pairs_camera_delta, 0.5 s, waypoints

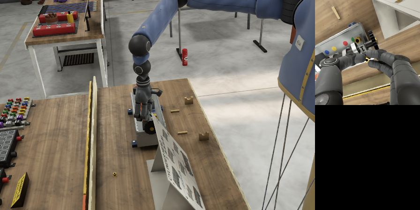R -54 59 1629, 5 85 53, -34 51 -79, 2, tips 0 -16 159, 15 6 158, -15 12 160. Base. Camera 1081, -5 -85 -52

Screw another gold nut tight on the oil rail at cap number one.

position x=-6 y=+4 z=-3 rotation rx=+2.3 ry=+47.3 rz=+29.5 grip=-2 thumb thumb_x=+0 thumb_y=+6 thumb_z=-4 index index_x=+0 index_y=+0 index_z=+0 middle middle_x=+0 middle_y=-8 middle_z=-4 | base forward=+0 left=+0 turn_left=+0.0
